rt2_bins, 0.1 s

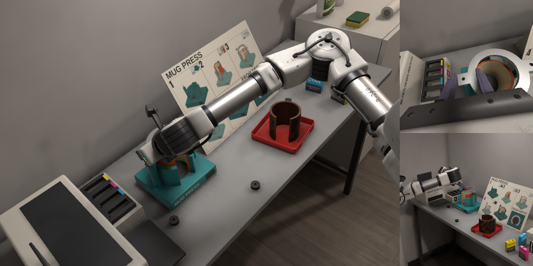R 738 396 178, 69 27 -68, 40 -92 4, 42. Base. Camera 43 439 816, 72 -20 -66, -36 -93 -12

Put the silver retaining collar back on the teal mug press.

0 128 128 127 127 130 128 179 128 128 128
